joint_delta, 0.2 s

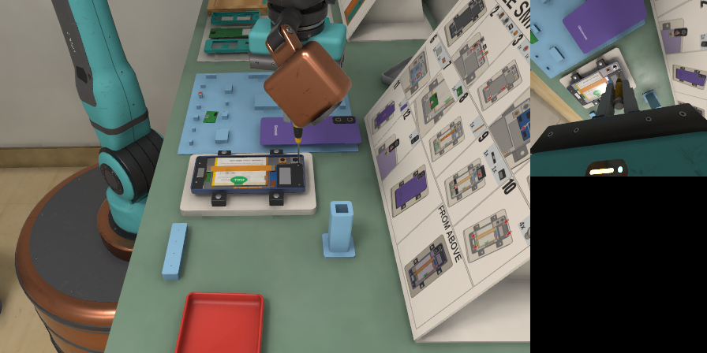R joints 21 -13 110 1 82 62, 499 -165 980, 1 1 -100, 99 12 1, 15. Camera 679 -702 1364, -30 69 -66, 93 37 -3

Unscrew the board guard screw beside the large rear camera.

R498501499499502882485
